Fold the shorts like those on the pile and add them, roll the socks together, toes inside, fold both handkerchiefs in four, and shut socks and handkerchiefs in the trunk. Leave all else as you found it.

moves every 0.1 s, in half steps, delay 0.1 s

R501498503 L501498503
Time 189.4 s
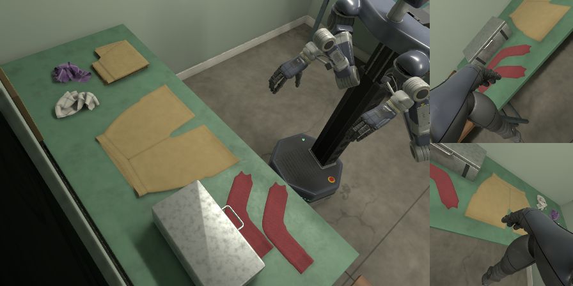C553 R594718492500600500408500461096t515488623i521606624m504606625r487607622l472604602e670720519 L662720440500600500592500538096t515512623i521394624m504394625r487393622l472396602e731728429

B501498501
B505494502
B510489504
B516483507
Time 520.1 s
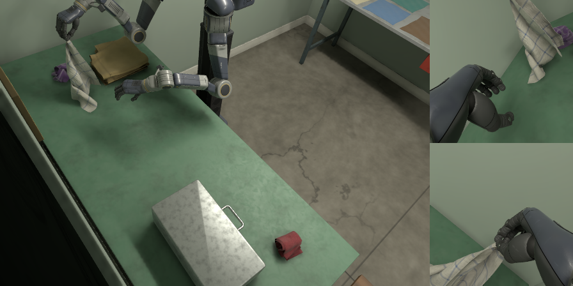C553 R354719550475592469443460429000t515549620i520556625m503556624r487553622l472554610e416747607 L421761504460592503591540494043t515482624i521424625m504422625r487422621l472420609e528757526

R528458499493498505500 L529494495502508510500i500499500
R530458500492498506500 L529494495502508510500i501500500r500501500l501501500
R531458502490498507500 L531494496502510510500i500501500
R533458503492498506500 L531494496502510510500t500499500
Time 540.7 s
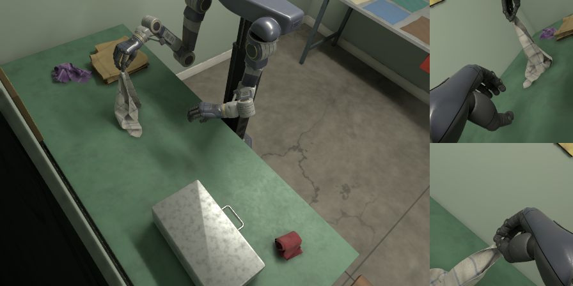C553 R418732519469585457451447431000t516550620i523555624m503556624r487552622l472554610e482764589 L501757476450587505586550492040t515480624i521426625m504425625r487425621l473423609e561766531

R476532529504498498500 L488502513501494496500
R477532531504498498500 L488504513498494496500
R478532529503498497500 L486504515498496496500
R478532529503498497500 L486504517500496497500
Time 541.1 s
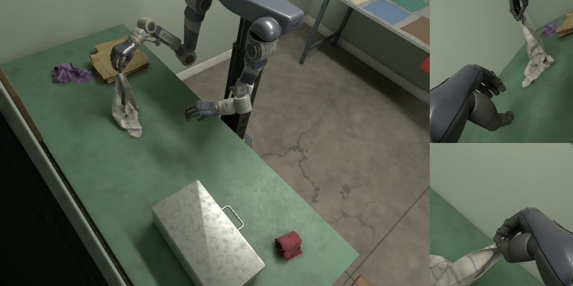C553 R412740525471586459451450429000t516550620i523555624m503556624r487552622l472554610e484764592 L498758479453588503588547495040t515480624i521426625m504425625r487425621l473423609e558765536

R478532529504498498500 L486504517501494496500
R477530531504498498500 L485504516500494494500
R476530529504498498500 L486504515498494496500e485492525
R477532528503500497500 L486506517500494497500e483490528
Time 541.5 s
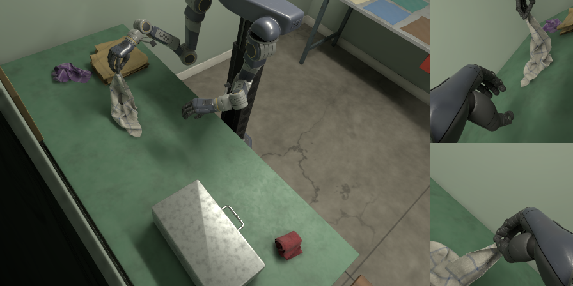C553 R407747531473588461451452427000t516550620i523555624m503556624r487552622l472554610e485765594 L495759482456590501590544499040t515480624i521426625m504425625r487425621l473423609e556763541

R478532529503500497500 L485504516500494497500e488490527
R477530531504498498500 L484504518498496496500e494490524
R477528531504498498500 L484504518500496494500
R477530531504498498500 L484506518501494496500
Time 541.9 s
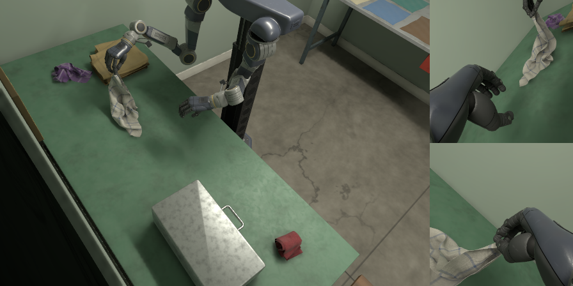C553 R402754538475589463451455425000t516550620i523555624m503556624r487552622l472554610e485765595 L491761485459591499591541502040t515480624i521426625m504425625r487425621l473423609e554761547

R478530529506498497500 L482506519500494497500
R477528531 L481506521498494496500
R476526532503498497500 L481504521500494494500
R477526531506498497500 L481504521501492493500e499490521
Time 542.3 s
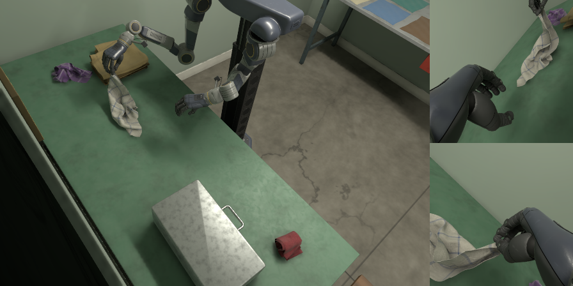C553 R396761544477591465451459423000t516550620i523555624m503556624r487552622l472554610e483765595 L487762489462593497592538506040t515480624i521426625m504425625r487425621l473423609e553759553

R476526529506498497500 L478504521501490490500e497488521
R474526531504498498500 L474506522501490490500
R474526533504498498500 L473506524503492491500
R476526532506498497500 L471506525503492491500
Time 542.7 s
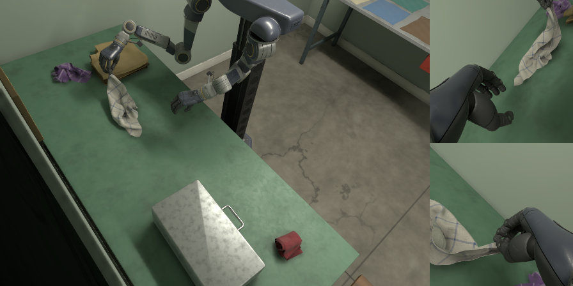C553 R391767551480593468451462421000t516550620i523555624m503556624r487552622l472554610e479764594 L482763494469595496594531513040t515480624i521426625m504425625r487425621l473423609e553756558

R478522529506498497500 L474506522500490492500
R488512519 L485502513
R497502506
R503498500 L503498500
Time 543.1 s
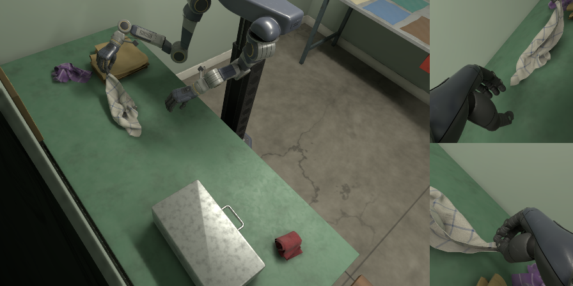C553 R386772557483594470452466419000t516550620i523555624m503556624r487552622l472554610e475763594 L476765498475597495595526519040t515480624i521426625m504425625r487425621l473423609e553755560

hold
L503500500
hold
R501498499 L503500500
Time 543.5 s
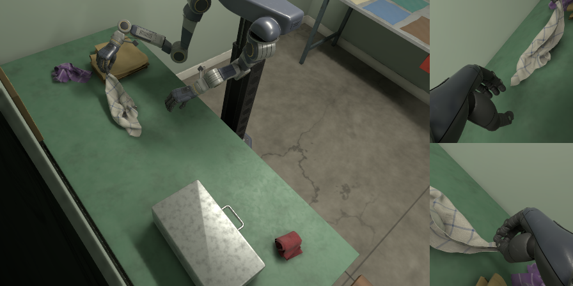C553 R386772557483594470452466419000t516550620i523555624m503556624r487552622l472554610e475763594 L476765498475597495595526519040t515480624i521426625m504425625r487425621l473423609e553755560

R503498497 L504500498
hold
hold
hold
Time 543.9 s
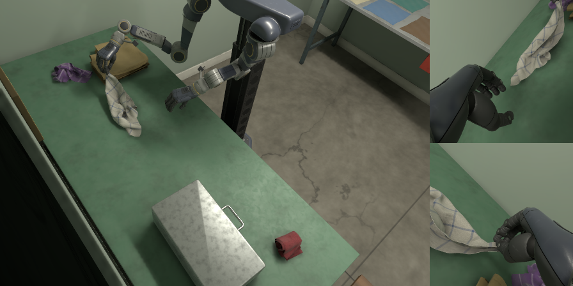C553 R386772557483594471452466419000t516550620i523555624m503556624r487552622l472554610e475763594 L476765498475597495595526519040t515480624i521426625m504425625r487425621l473423609e553755560

L468504514501498496500m500501500r500501500e476492505
L434510526503496491500l500501500e455484510
L423514530504494490500i500501500m500501500
L425514528503494491500t500499500r500501500l500501500
